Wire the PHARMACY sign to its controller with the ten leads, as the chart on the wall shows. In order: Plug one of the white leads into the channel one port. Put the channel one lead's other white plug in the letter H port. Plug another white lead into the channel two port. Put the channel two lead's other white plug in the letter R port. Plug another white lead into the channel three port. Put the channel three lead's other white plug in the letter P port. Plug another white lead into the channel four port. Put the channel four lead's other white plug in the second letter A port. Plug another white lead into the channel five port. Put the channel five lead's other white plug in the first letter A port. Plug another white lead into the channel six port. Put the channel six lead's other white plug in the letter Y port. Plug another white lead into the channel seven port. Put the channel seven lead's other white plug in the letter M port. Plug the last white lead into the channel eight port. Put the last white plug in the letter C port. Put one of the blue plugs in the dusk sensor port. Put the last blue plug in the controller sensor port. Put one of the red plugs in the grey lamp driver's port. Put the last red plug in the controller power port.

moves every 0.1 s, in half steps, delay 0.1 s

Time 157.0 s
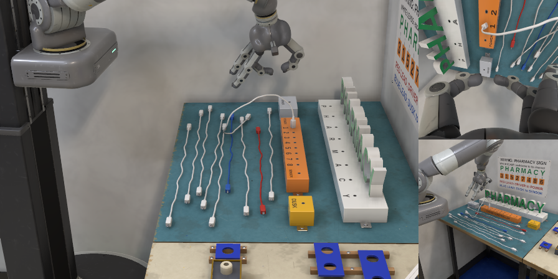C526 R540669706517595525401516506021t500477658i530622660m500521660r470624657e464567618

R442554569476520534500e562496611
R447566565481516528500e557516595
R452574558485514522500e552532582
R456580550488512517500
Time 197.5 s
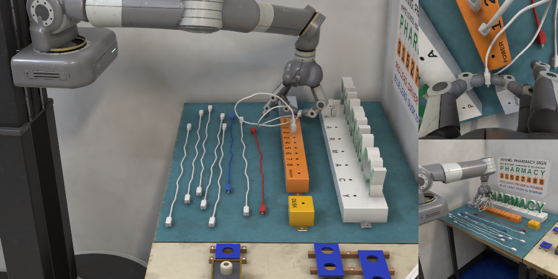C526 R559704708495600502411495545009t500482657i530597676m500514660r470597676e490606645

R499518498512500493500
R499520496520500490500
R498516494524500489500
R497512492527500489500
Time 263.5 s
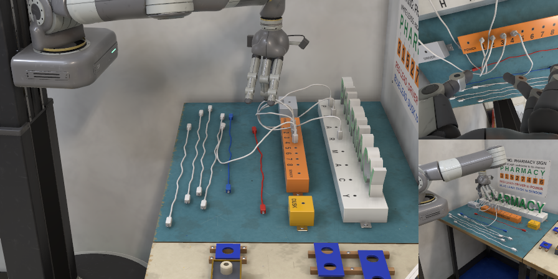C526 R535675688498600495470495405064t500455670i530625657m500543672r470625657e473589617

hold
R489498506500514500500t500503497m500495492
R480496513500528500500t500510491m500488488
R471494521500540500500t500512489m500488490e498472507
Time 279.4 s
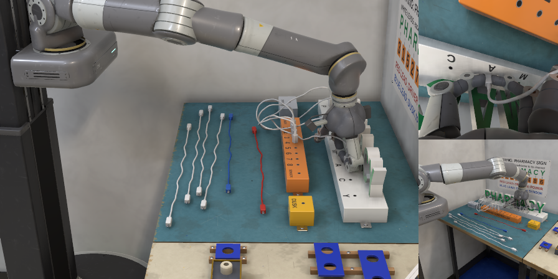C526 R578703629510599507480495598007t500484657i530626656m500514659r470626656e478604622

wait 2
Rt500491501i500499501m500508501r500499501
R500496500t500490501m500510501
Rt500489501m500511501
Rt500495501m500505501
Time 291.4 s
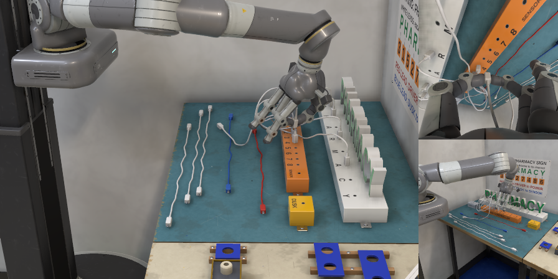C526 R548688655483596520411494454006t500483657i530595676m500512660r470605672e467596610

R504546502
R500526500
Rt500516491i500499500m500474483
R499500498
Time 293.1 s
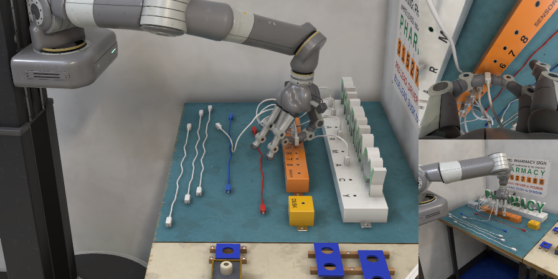C526 R549700656493600502411494455006t500483657i530594676m500512660r470605672e471597613

hold
R500510500
R500518500
R500524500
R500526500
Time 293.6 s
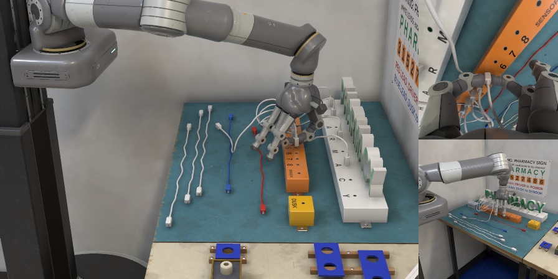C526 R549701656493600502411495455007t500483657i530594676m500512659r470605672e471597613

hold
R500512500
R500504500
R500496500
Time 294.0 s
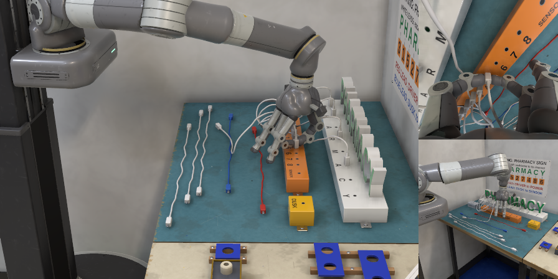C526 R549703656493600502411495455007t500483656i530594676m500513659r470605672e471598614

R500494500
hold
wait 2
Rt500514492i500503499m500476485r500505496
Rt500507496i500513493m500488492r500510493
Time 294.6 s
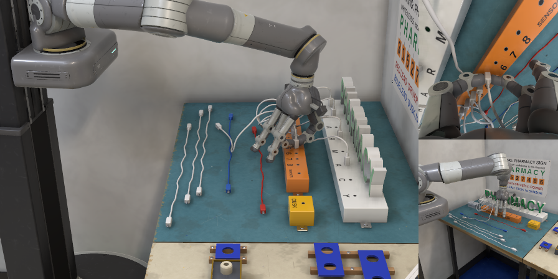C526 R549702656493600502411494455006t500483657i530594676m500512660r470605672e471598614

Rt500497500i500522487m500503499r500517487
Rt500494501i500519488m500508500r500515488
Rt500494501i500515490m500509500r500510492
Rt500495500i500510493m500507500r500507495
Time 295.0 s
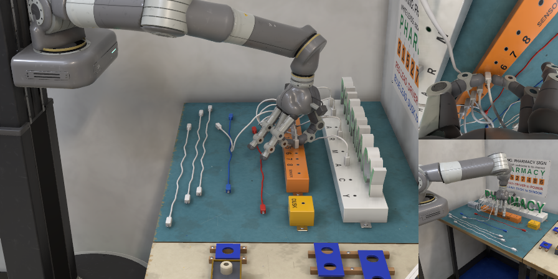C526 R549702656493600502411494455015t500479658i530615664m500517660r470616664e471597614

Rt500498500i500508494m500503500r500504496
Rr500505495
Rm500499500r500505495
hold
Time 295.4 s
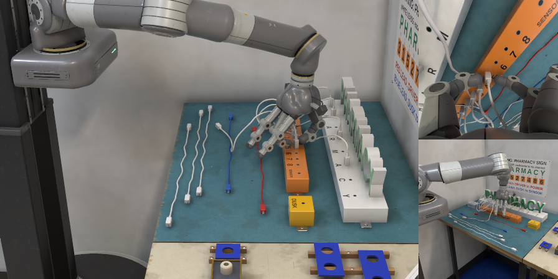C526 R549702656493600502411494455023t500476658i530624657m500522660r470621659e471597614

Rr500502498
hold
hold
R500472500
R500442500500500497500e489468493
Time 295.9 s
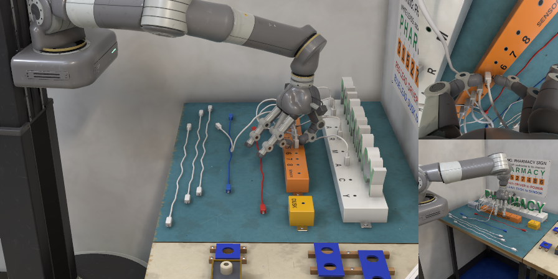C526 R549701656493600502411494455022t500476658i530625657m500521660r470624657e471597614

R503422500506500485500e466460470
R504418502513502474500e442460449
R506414501520502464500e422472434
R510416503524502456500e406486426
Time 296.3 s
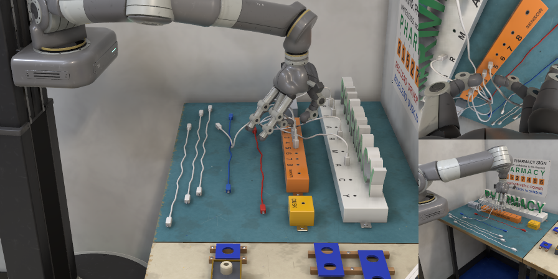C526 R550684656507599508411510456022t500476658i530625657m500521660r470624657e464589607

R511418501524502453500e403502429
R509418505524502453500e402512434
R495424519522502460500e414510449
R476440537516504472500e437500468
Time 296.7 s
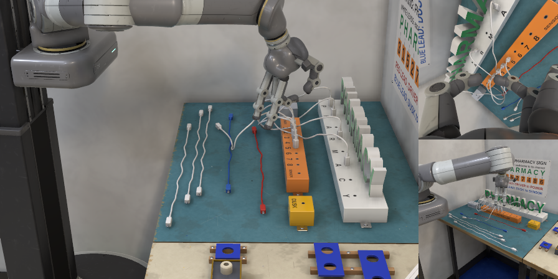C526 R553665658540588523420547462022t500476658i530625657m500521660r470624657e444587593

R455476553505504493500
R438510567494504515500
R432524572488504527500e543432545
R431526570485504530500e552438553
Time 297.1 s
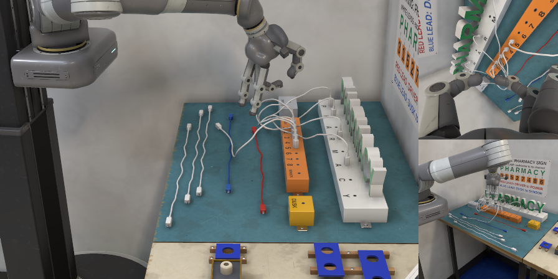C526 R543661668544587524421550465022t500476658i530625657m500521660r470624657e438581592

R429526569485504530500e557444559
R429526571487504528500e558450564
R431528570487504528500e560460567
R432534569487504528500e563470570
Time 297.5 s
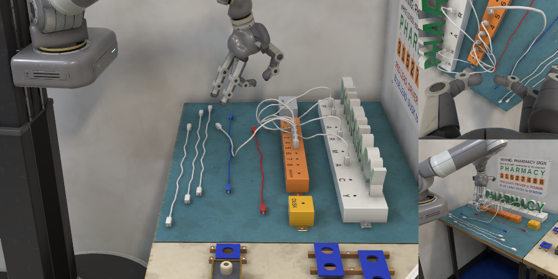C526 R525668686523597512410526464022t500476658i530625657m500521660r470624657e449568604

R435540566487504526500e562484568
R436548564490502523500
R439556558492502519500
R443562557492502516500e559520558
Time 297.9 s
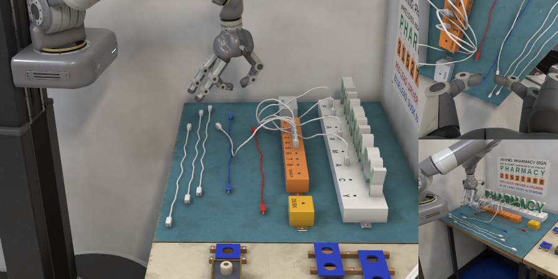C526 R510678700505600503406506466022t500476658i530625657m500521660r470624657e462564619

R448568554494502512500e557534552
R453572547496500511500e552540550
R468572530496500508500e544542539
R482572516e534548524
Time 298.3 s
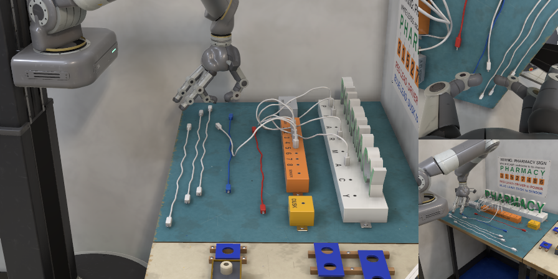C526 R499693711496600499406496467022t500476658i530625657m500521660r470624657e475570631

R494564505e523546510
R497550500e515536503
R499526498
hold
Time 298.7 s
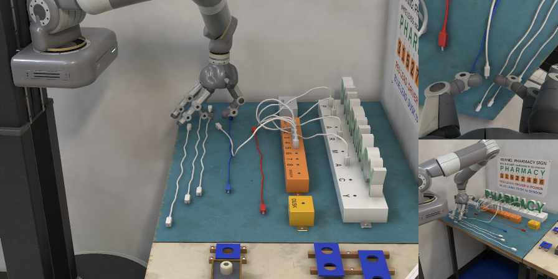C526 R498706712495600498406495467022t500476658i530625657m500521660r470624657e481580635

R500500500500500500500
hold
R500502500
R500516500502500496500
R500530500504502492500
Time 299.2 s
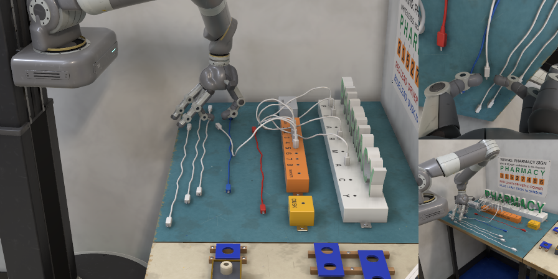C526 R498707712495600498406495467022t500476658i530625657m500521660r470624657e481581635

R500534500
R500528500500500497500
R500516500e503516498
Re499510493
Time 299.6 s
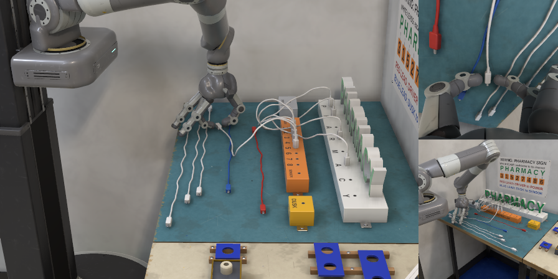C526 R498713712499600499405499468022t500476658i530625657m500521660r470624657e483584635

Rt500500501
hold
Rt500503501m500496501
Rt500504500
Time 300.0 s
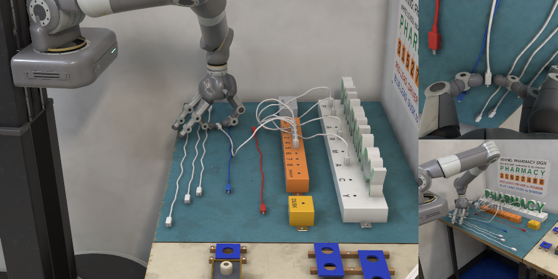C526 R498714712500600500405499468021t500477657i530625657m500521660r470624657e482586635

Rt500504500m500495500
Rt500504500m500495500
Rm500495500
Rt500503500m500495500
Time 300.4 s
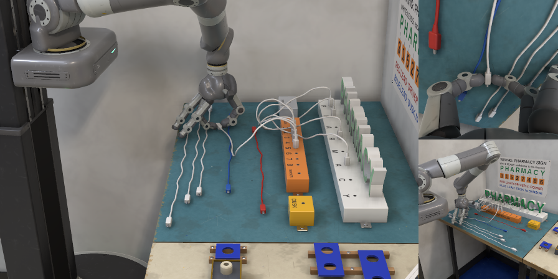C526 R498714712500600500405499468012t500480658i530625657m500515660r470624657e482586635

Rt500500499m500498499r500500501
Rt500502499i500497502m500495498r500498502
R499500498t500504498i500492506m500494497r500493506
R499486498i500490508r500491508
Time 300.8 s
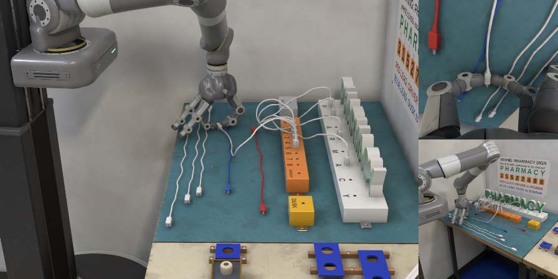C526 R498714712499600500405499468010t500481657i530624658m500514660r470626656e482586635

R500468500i500492506r500491507
R510444500500502500500i500495503r500494504
R519424498500506500500e478450492
R524414499501506502500i500501499m500494497r500495503e474448490
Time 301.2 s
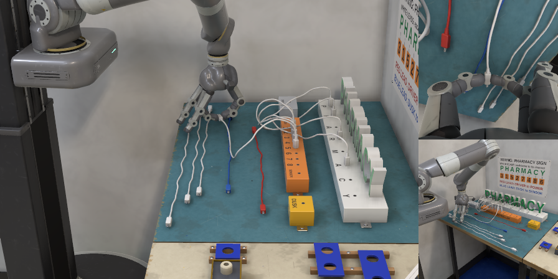C526 R500704712500600499405499469009t500481657i530606671m500513660r470610668e480580634

R529412498501506502500i500503498r500493504e473448491
R533412497500510500500r500493504e473450495
R542418498498514501500r500494504e478456502
R566440496500526503500r500494503e493476513
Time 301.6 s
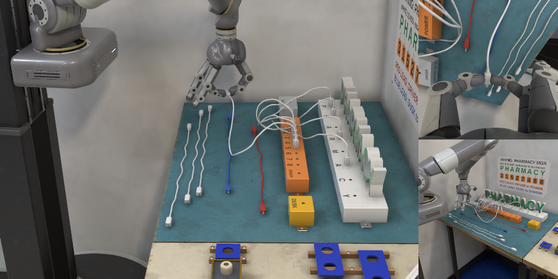C526 R506685711499600500403499475009t500481657i530604673m500513660r470604672e474568632

R589466493501540504500e509496521
R603482492501546504500r500499500e519508528
R605490494500548503500r500498501e526516536
R605494494498548501500e528520539
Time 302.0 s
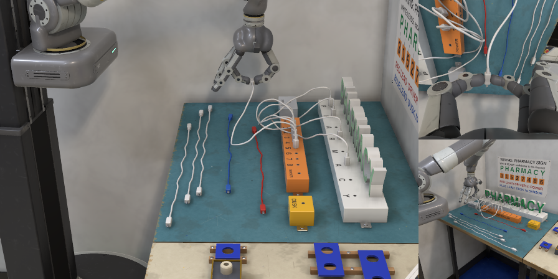C526 R526678710496600501400496505009t500481657i530604673m500513660r470599675e475565636

R603496492498546501500e529524540
R596508493500542500500e530532538
R585522494500536500500e530542535
R559544494499522498500
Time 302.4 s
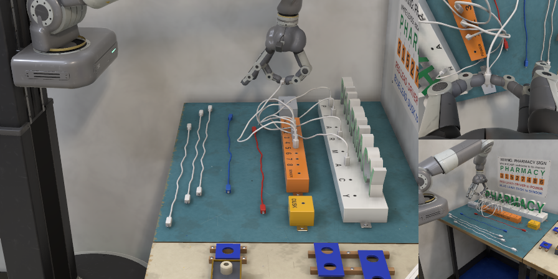C526 R548678709494600502408494539009t500481657i530604673m500513660r470597676e482572645

R534564498
R522572498
R519570498
R518562496
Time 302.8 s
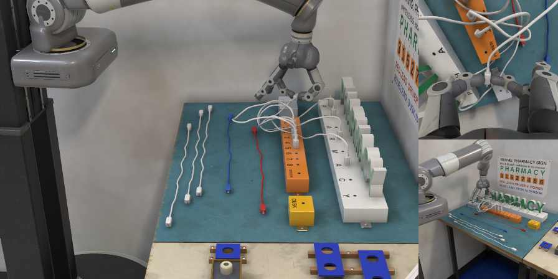C526 R556692708494600502411494545009t500481657i530604673m500513660r470597676e488583651

R513550500
R507528499
hold
hold
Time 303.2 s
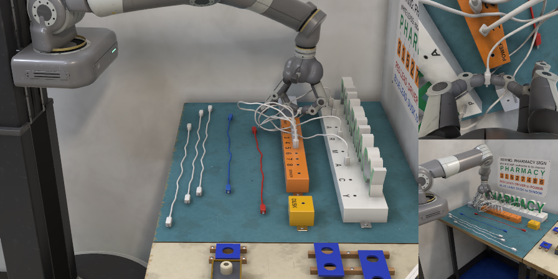C526 R559701708495600502411495545009t500481657i530604673m500513660r470597676e490590653

hold
hold
hold
hold
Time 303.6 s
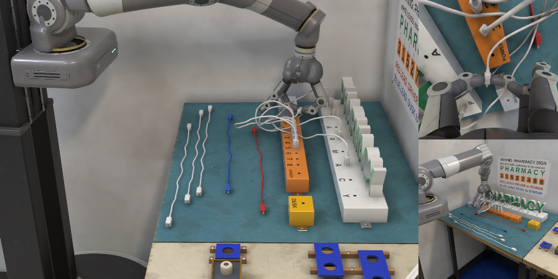C526 R559701708495600502411495544009t500481657i530604673m500513660r470597676e490590653

hold
R500512500
R500522500
R500524503503500500500
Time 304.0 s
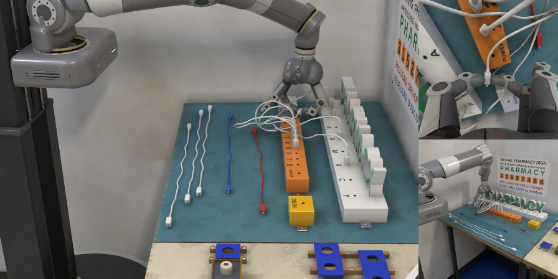C526 R559702708495600502411495544009t500481657i530604673m500513660r470597676e490591653

R500520503506500498500
R499518498512500493500e494518464
R499518496520500490500e485514443
R497516492524500489500e480514432
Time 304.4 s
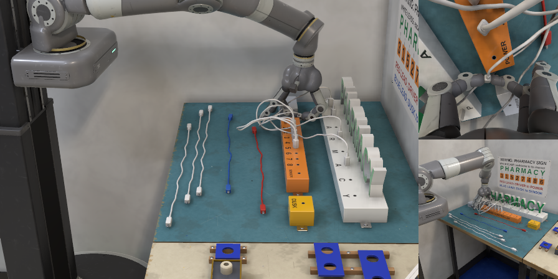C526 R559707708499600509410495544009t500482657i530604673m500513660r470597676e490594649

R497510492526500487500
R497504492526500487500
R498500494523500490500
R499500496513500494500
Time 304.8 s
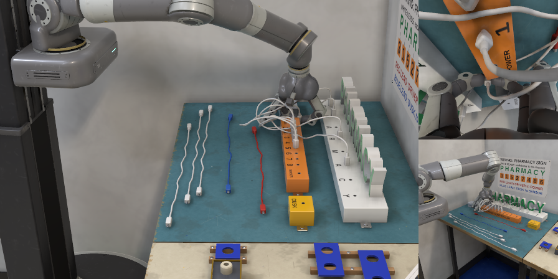C526 R558708708507596526410495543008t500482657i530604673m500513660r470597676e485597635

hold
R500500500
hold
hold
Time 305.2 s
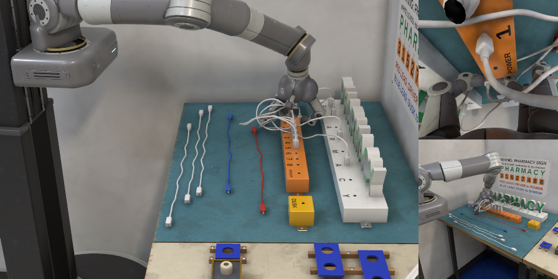C526 R558708707509595530410495543008t500482657i530604673m500513660r470597676e483599631

hold
R502486506t500505498i500505497m500492496r500501499
R506468513t500510495i500507495m500484491r500504498
R506444511t500515492i500506496m500476485r500503498
